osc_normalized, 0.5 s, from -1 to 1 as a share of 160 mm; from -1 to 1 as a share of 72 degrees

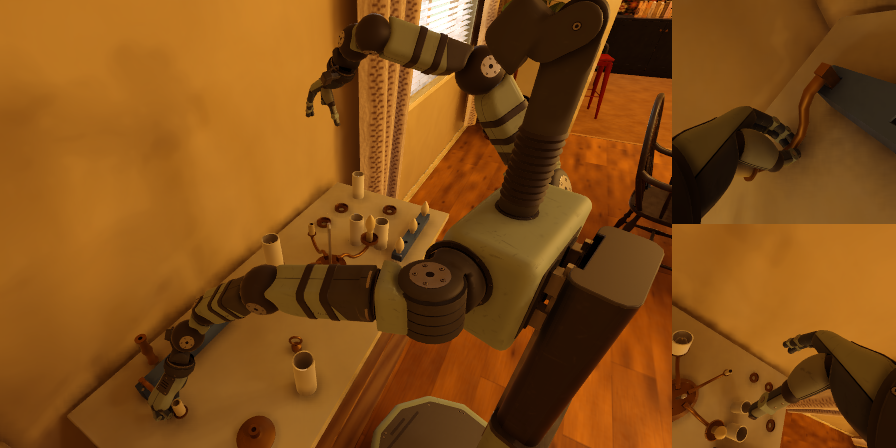R 554 -12 1331, 0 0 -100, 100 0 0, 81, tips 13 -11 103, 20 89 104, 5 90 105, -9 34 55. L 489 571 802, 2 1 -100, 25 -97 0, 7, tips 13 -29 104, 20 -49 105, 6 -48 105, -8 -34 52. Base. Camera -89 561 1642, 58 -55 -60, -70 -72 -2

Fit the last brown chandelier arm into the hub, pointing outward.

[0.000, 0.000, 0.000, 0.000, 0.000, 0.000, -1.00, 0.000, 0.000, 0.000, 0.000, 0.000, 0.000, 0.000, 0.000, 0.000, 0.000, 0.000, 0.000, 0.000, -0.004, 0.070, 0.012, -0.041, -0.002, 1.00, 0.000, -0.008, -0.003, 0.000, 0.000, 0.000, 0.000, 0.000, 0.000, 0.000, 0.000, -0.014, 0.000, 0.000, 0.000]
